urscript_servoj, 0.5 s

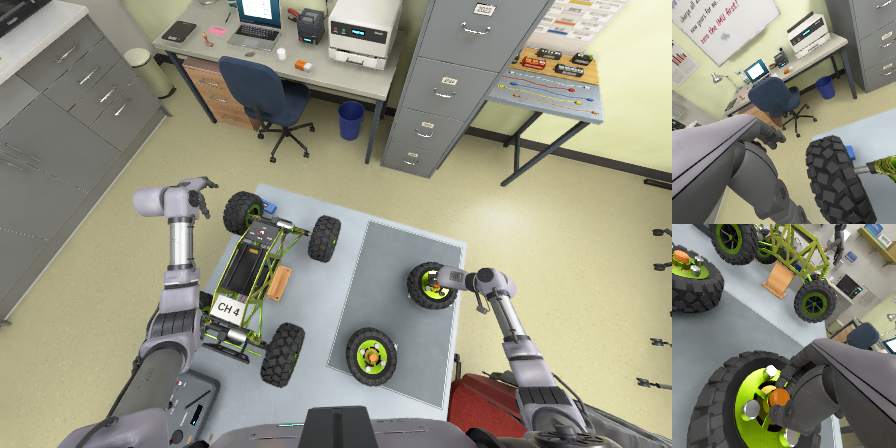R joints -13 34 82 76 -63 -87, 299 -405 866, 0 0 -100, 41 91 0, 21, tips 15 28 125, 22 64 125, 5 64 126, -12 42 59, -28 40 53. L joints 21 22 82 23 -67 -3, 592 424 1073, 0 0 -100, -100 0 0, 96, tips 15 12 123, 26 -105 124, 5 -106 125, -16 -106 122, -40 -102 103. Torso joints 686. Base. Camera 216 -2 1773, 36 -1 -93, -4 -100 0
servoj([-0.2188, 0.6004, 1.4232, 1.3185, -1.1041, -1.5234]) # right
rq_move(199) # right
set_thumb([0.015, 0.028, 0.125]) # right
set_index([0.022, 0.064, 0.125]) # right
set_middle([0.005, 0.064, 0.126]) # right
set_ring([-0.012, 0.042, 0.059]) # right
set_little([-0.028, 0.040, 0.053]) # right
servoj([0.3752, 0.3781, 1.4349, 0.3959, -1.1740, -0.0541]) # left
rq_move(0) # left
set_thumb([0.015, 0.012, 0.123]) # left
set_index([0.026, -0.105, 0.124]) # left
set_middle([0.005, -0.106, 0.125]) # left
set_ring([-0.016, -0.106, 0.122]) # left
set_little([-0.040, -0.102, 0.103]) # left
set_torso([0.686])
set_base([0.000, 0.000, 0.0000])

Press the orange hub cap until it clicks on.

servoj([-0.2225, 0.6051, 1.4301, 1.3209, -1.1035, -1.5190]) # right
rq_move(176) # right
set_thumb([0.015, 0.024, 0.124]) # right
set_index([0.022, 0.068, 0.125]) # right
set_middle([0.005, 0.069, 0.126]) # right
set_ring([-0.011, 0.042, 0.059]) # right
set_little([-0.028, 0.039, 0.054]) # right
set_base([0.000, 0.000, 0.0002])
